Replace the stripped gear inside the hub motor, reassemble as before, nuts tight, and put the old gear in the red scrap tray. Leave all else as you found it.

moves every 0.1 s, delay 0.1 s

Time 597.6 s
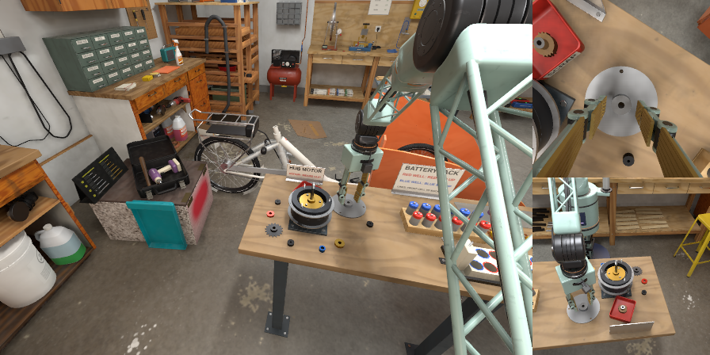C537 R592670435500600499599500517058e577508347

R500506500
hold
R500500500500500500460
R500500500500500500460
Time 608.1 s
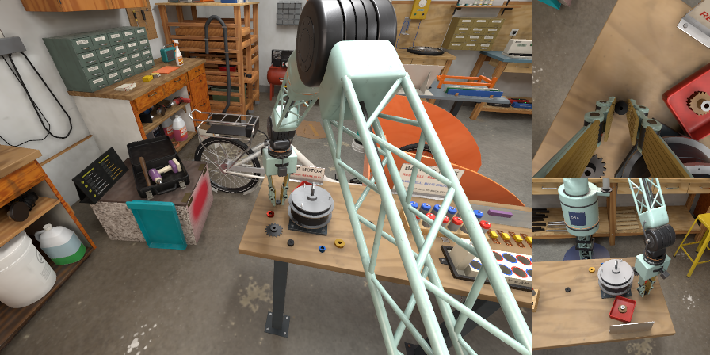C537 R516674439500600500598500518023e532513350

hold
hold
R500483500
R500467500500498500500
R500460499500483500500
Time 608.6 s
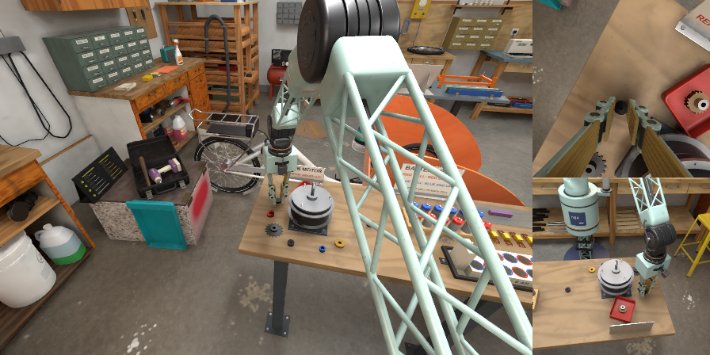C537 R516670439500600500598500518023e532511349

R500466500499467500500
R501467500499460499500
R501464500499460499500
R502463500499460500500
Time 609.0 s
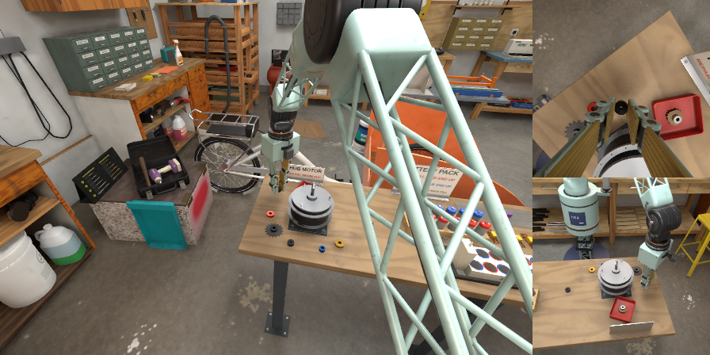C537 R516654439500600501579499561023e533503344

R503464500499459500500
R507467498499460500500
R510470497500461500500
R514476496500461500500
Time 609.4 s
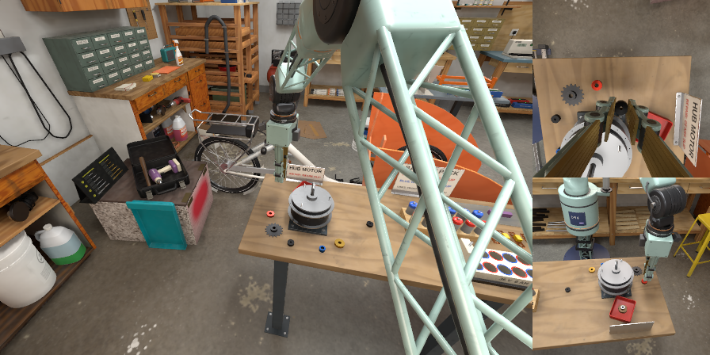C537 R518639438500600500530500595023e535495338

R517482495499461500500
R522491494499462499500
R527497493499463499500
R529500492500463500500
